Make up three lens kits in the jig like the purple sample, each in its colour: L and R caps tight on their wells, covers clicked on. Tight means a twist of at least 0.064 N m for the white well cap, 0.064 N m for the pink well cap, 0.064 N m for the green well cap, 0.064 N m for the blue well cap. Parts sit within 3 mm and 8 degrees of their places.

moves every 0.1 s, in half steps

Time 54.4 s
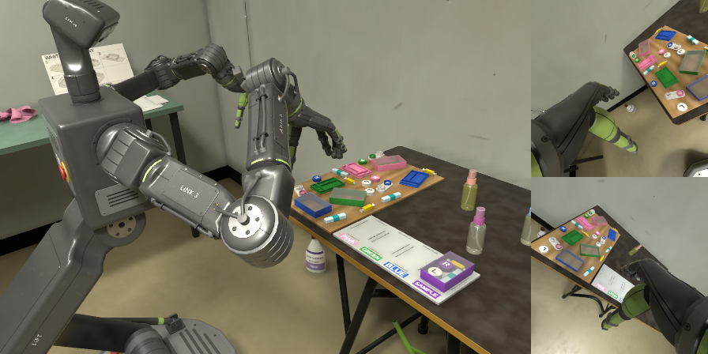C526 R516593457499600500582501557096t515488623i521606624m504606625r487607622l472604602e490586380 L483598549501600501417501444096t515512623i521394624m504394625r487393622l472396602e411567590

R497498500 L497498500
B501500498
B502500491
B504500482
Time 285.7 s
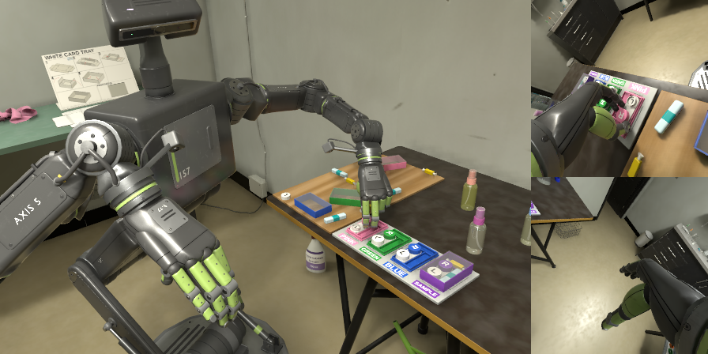C526 R470593358499600501585501448096t515488623i521606624m504606625r487607622l472604602e388586351 L553646477501600500502500600029t517474624i523430625m506430624r490458556l478458551e528590571

L501498501500480500500
L501498501500450500500
L500496503500430500500
L499496501500426500500t499502500m500499500r500501502l501502502
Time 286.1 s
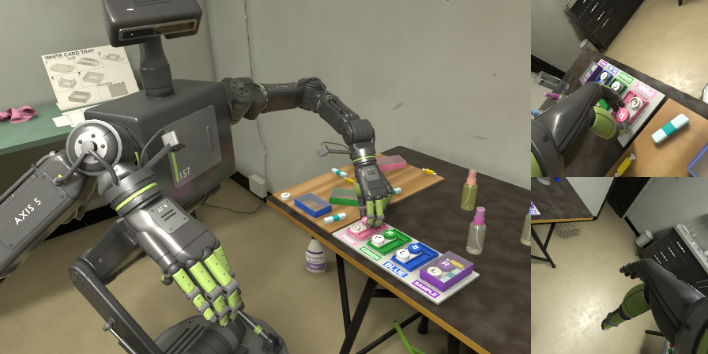C526 R470593358499600501585501448096t515488623i521606624m504606625r487607622l472604602e388586351 L553646478501600500472500596029t517474624i523430625m506431624r490458556l478458551e526589573

L500498500500426500500r500501504l501502503
L500500500500420500500t499502500i500499500l501503504
L500498500500410500500t499502500m501499500r500501506l500501505
L501498499500402500500m501499501
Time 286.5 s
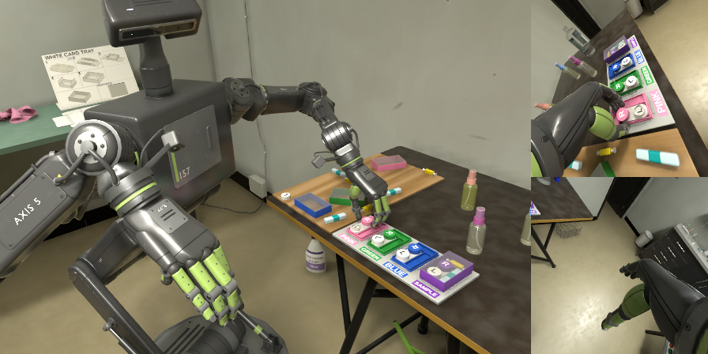C526 R470593358499600501585501448096t515488623i521606624m504606625r487607622l472604602e388586351 L553646478501600500429500570031t516476624i523430625m506430624r490459560l479461555e528593570

L503500500500404500500r500501505l500500503
L501500501501416499500t499496500i501504500m500504500l501500503
L499500501501448499500m500505500
Li500504500m500505500
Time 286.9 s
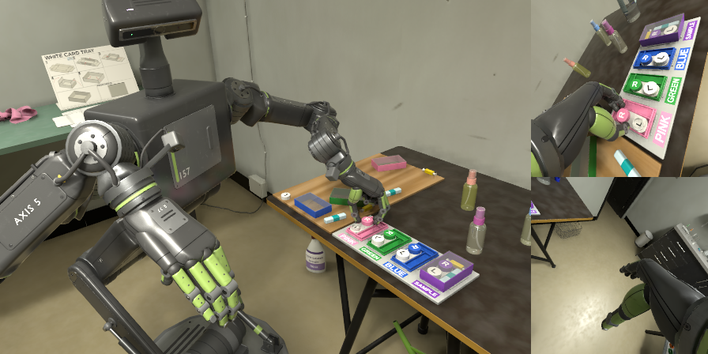C526 R470593358499600501585501448096t515488623i521606624m504606625r487607622l472604602e389586351 L553646478501600499401501512027t515474624i524432625m507432625r490460566l479461560e532605558

Lt500497500i500504500m500504500
Lt500497500i500504500m500505500
Lt500502500i500504500m499500500
Lt501497499i499501499m500502499l500500499
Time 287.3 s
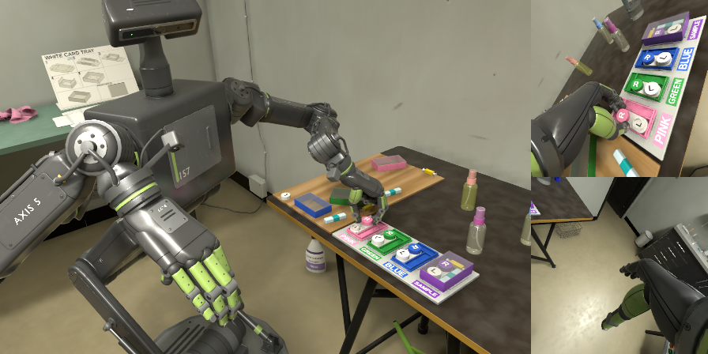C526 R470593358499600501585501448096t515488623i521606624m504606625r487607622l472604602e389586351 L553646478501600500401501511024t515474624i524435625m506435626r490460566l479461560e532605557

Lt501489498i499503499m500504498r500499498l500500498
Lt501484496i499504498m500506497r500500497l500500497
Lt501489497i499504499m500505498
L501498501500506500500t500489497i499506499m500506498r500500497l501500497
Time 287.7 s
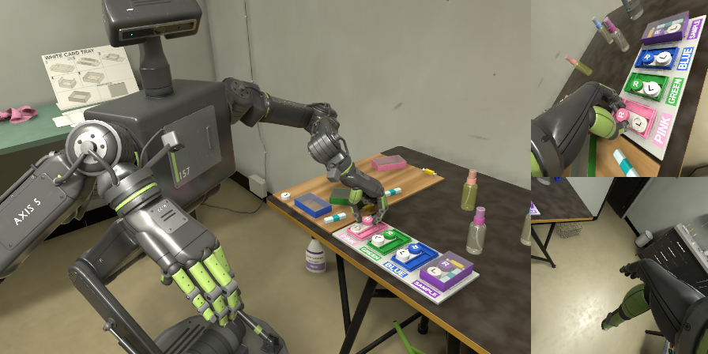C526 R470593358499600501585501448096t515488623i521606624m504606625r487607622l472604602e388586351 L553646478501600500401501511021t515472624i524435625m506435625r490460563l479461557e532605557

L501500501500534500500r500500497
L500500500500566500500m499507498l501499498
L499498501500592500500t501488497i499506498r500500497l500500498
L499498501499604501500t501485496i499508498m499508497l500500498e473426564
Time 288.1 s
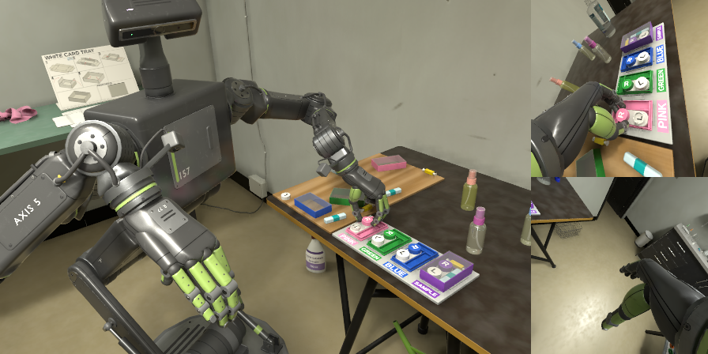C526 R470593358499600501585501448096t515488623i521606624m504606625r487607622l472604602e388586351 L553646478501600501414500551021t515472624i523435625m506436625r491460560l479460554e529597567

L501498501499598501500m500508497r500499497l500500498
L501498501497584500500l500499498
L500498500497578500500t500485496r499499498
L501498499497576500500
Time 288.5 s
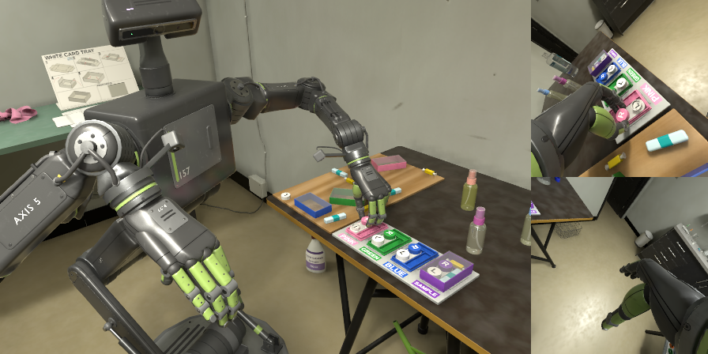C526 R470593358499600501585501448096t515488623i521606624m504606625r487607622l472604602e388586351 L553646478501600501457500590021t515472624i524436625m506436625r491459557l479460552e526589573

L501498499500576500500i499507498l500499499
L500498500499558499500t500493498i500503499m500504499
Lt500501500i500499500m500499500r501500500l500500501
L499498499500506500500t500502500i500498500m500498500l500501501
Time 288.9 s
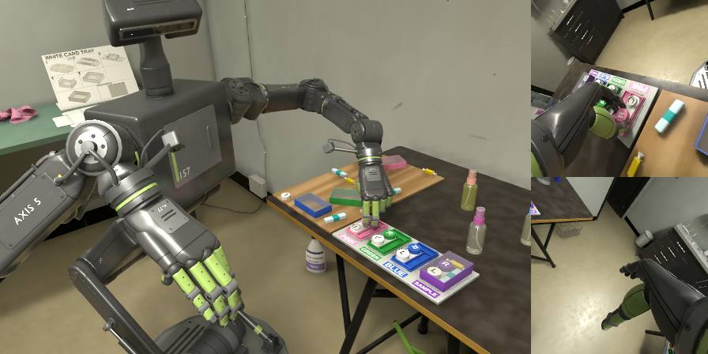C526 R470593358499600501585501448096t515488623i521606624m504606625r487607622l472604602e388586351 L553646478501600500502500600022t515472624i524435625m506436625r490459556l478459551e528590571

Lt500504500i500496500m500496500
Li500496500m500496500
Lt500503500
Lt500501500i500498500m500497500r499501504l501501502
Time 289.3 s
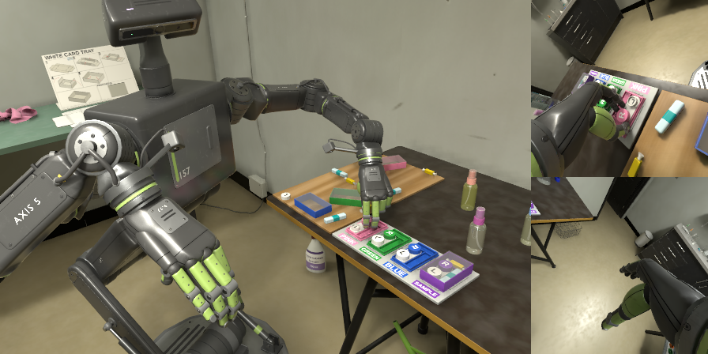C526 R470593358499600501585501448096t515488623i521606624m504606625r487607622l472604602e388586351 L553646477501600500502500600030t515476624i524431625m506432625r491459557l478460552e528590571

Ll501501504
L500498503500482500500i500499500r499500507l500501503
L500496503500450500500t500501500r500500505
L499496501500430500500r500499503l500500502
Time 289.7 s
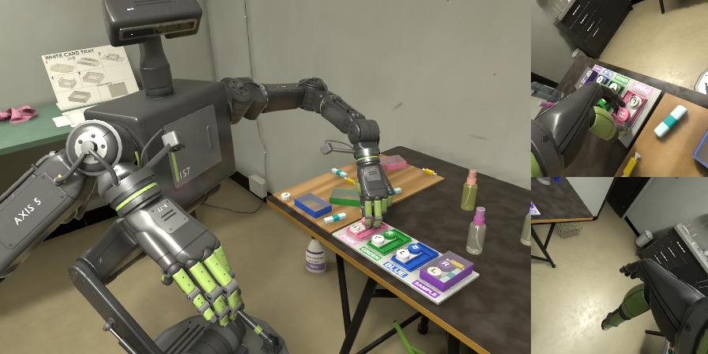C526 R470593358499600501585501448096t515488623i521606624m504606625r487607622l472604602e388586351 L554646478501600500485500599032t515477624i524429625m506429625r490460563l478461556e527589572

L499498501500426500500r500500502
L499500501500426500500r500500502
L500498500500420500500l501500502
L500498500499410499500
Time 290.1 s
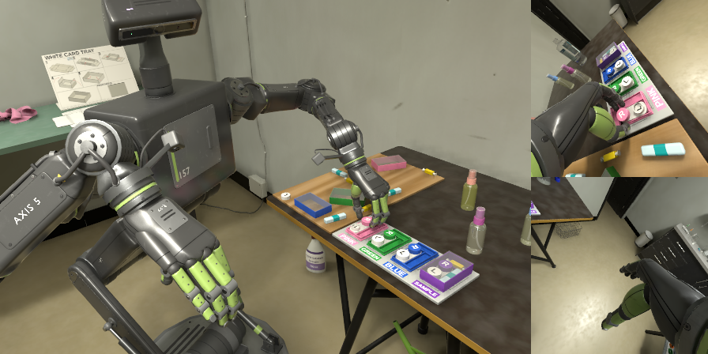C526 R470593358499600501585501448096t515488623i521606624m504606625r487607622l472604602e388586351 L553646478500600501435500576033t515477624i524429625m506429625r490460566l478461558e527591572

L500498500499402499500
L501500499499404499500l500500501
L501502501500416500500t500496501i500505500m500505500
L500502503503450500500
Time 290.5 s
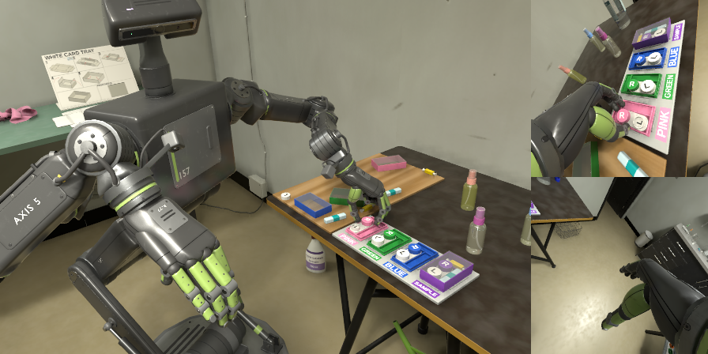C526 R470593358499600501585501448096t515488623i521606624m504606625r487607622l472604602e388586351 L553646478501600499402501519032t515477624i524430625m506430625r490460566l479461559e532603560

L499500501503480500500t500496500i500505500m500505500
Lt500494500i500505500m500505500
Li500506500m500505500
Lt500499500i500501500m500502500
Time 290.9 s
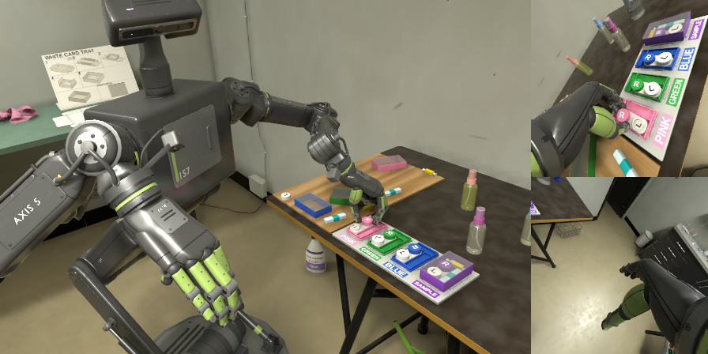C526 R470593358499600501585501448096t515488623i521606624m504606625r487607622l472604602e388586351 L553646478501600500401501510023t515474625i524436626m506436626r490460566l479461559e533605557

Lt501493498i499504499m500502499r500500499
Lt501486496i498506498m500505498r500500497l500500498
L500500500500506500500t502481494i498509497m500507496l501500497
L500500500500536500500r500500497
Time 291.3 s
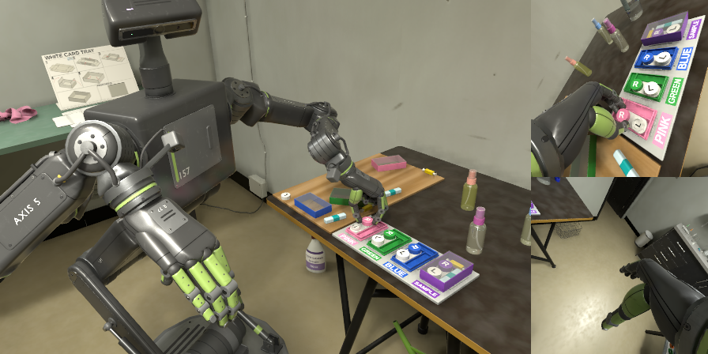C526 R470593358499600501585501448096t515488623i521606624m504606625r487607622l472604602e388586351 L553646478501600500401501515021t515472624i524436626m506436625r490460564l479461557e533605558

L501500501500568500500t502482495i499511497m500509497r500500497l501499497
L501500501499592501500r500500497
L500498500499604501500t501482495r500500497l500500498e475426562
L499498501500598500500r500500497l500500498
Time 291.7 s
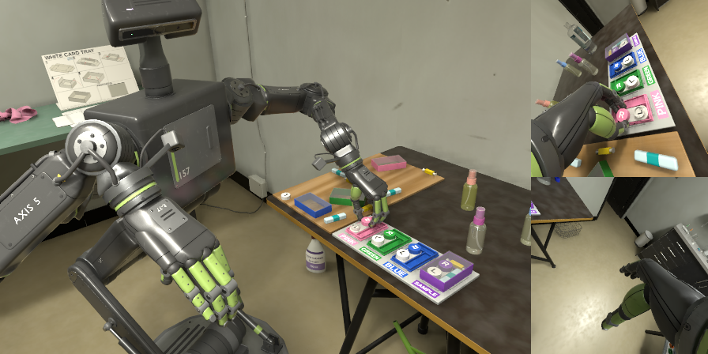C526 R470593358499600501585501448096t515488623i521606624m504606625r487607622l472604602e388586351 L553646478501600501432500574020t515472624i524436626m506437625r490460560l479460554e528593570

L501498501500584500500
L501498499499576501500i498510497r500499497l500499498
L501498499497576500500
L500498500497576500500t501483495i498509497m500508497
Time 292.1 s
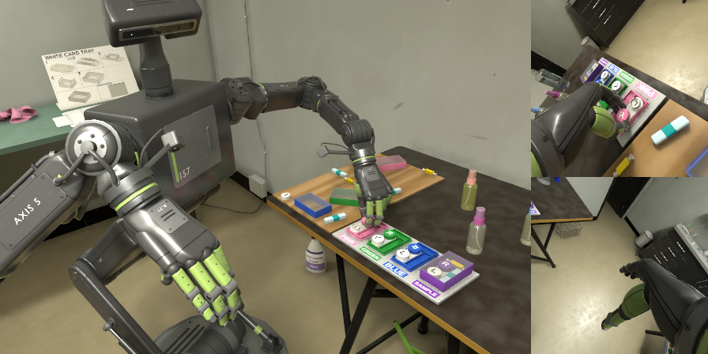C526 R470593358499600501585501448096t515488623i521606624m504606625r487607622l472604602e388586351 L553646478501600500483500599020t515472624i524436626m506437625r490459557l479459552e527588573

L500498500497558500500t501492498i499505499m500504499r500500501
L500498500500528500500t500501500i501500500m500499500r500501501l500501501
Lt500502500i500498500m500498500
L497498500t500504500i500496500m500496500
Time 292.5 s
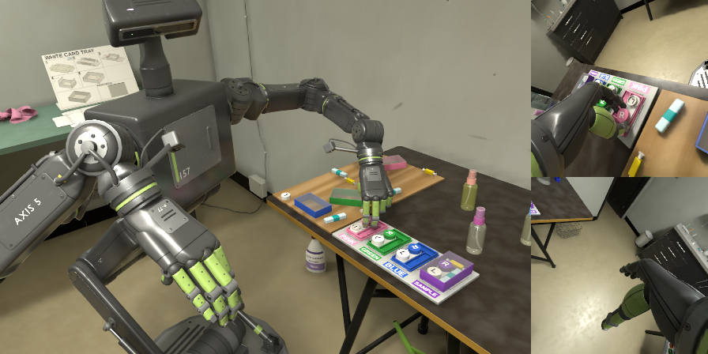C526 R470593358499600501585501448096t515488623i521606624m504606625r487607622l472604602e388586351 L554646478501600500502500600025t515474625i525434626m506435626r491460558l478460553e529589571

Lt500506500i499492500m500493500r500500502l500500502
Lt500505500l500500503
Lt500501500i500497500r500499505l501501503
Lr500500504l501501503
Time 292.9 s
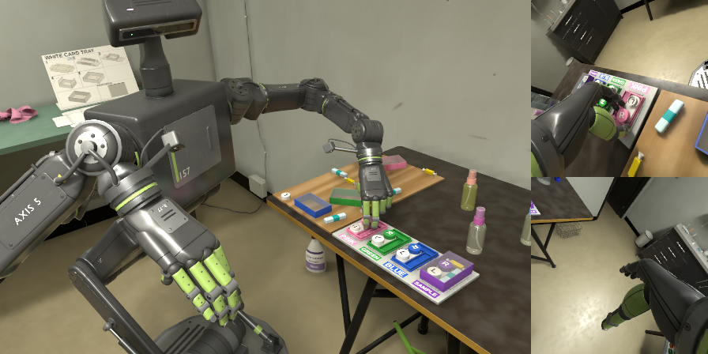C526 R470593358499600501585501448096t515488623i521606624m504606625r487607622l472604602e389586351 L553646477501600500502500600035t515479624i524428626m506429626r491460562l479461556e529589571

L501498501500480500500r500500504l501501503
L501498501500450500500
L500498503500430500500m500501500r499500502
L497498503500424500500l500499501
